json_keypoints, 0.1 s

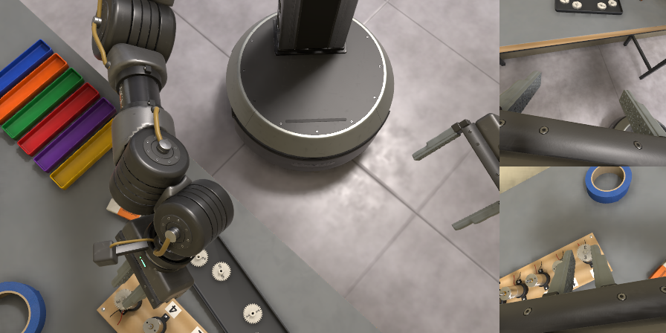R 732 -395 123, 32 -56 -76, -87 -50 0, 23. L 597 79 128, 30 -69 -66, -93 -35 -5, 110. Camera 800 -214 871, -32 0 -95, 3 100 -1
{"right": {"points": [693.4, -327.8, 215.0, 751.2, -383.7, 123.3, 713.6, -405.5, 123.1]}, "left": {"points": [561.4, 161.5, 208.0, 536.1, 56.1, 125.1, 657.6, 101.8, 131.8]}}

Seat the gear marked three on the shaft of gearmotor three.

{"right": {"points": [682.1, -306.2, 249.0, 739.2, -362.3, 156.9, 701.5, -384.0, 157.0]}, "left": {"points": [561.3, 161.8, 208.0, 536.1, 56.4, 125.1, 657.6, 102.1, 131.8]}}
